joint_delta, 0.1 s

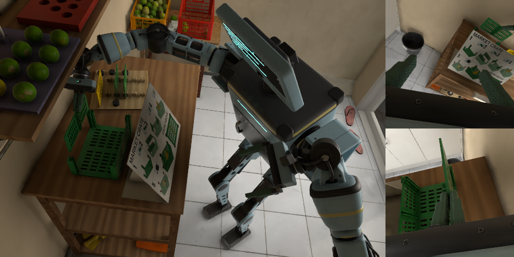R joints 126 54 -118 52 -24 60 -77, 666 -434 231, 46 62 -63, 81 -59 1, 4. L joints 103 59 -22 141 96 -94 -121, 365 209 444, 66 -45 -61, -42 -88 20, 110. Torso joints 435. Base. Camera 776 458 1145, -40 -50 -77, -85 52 10

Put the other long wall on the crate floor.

R477484509472512507489496 B500500500
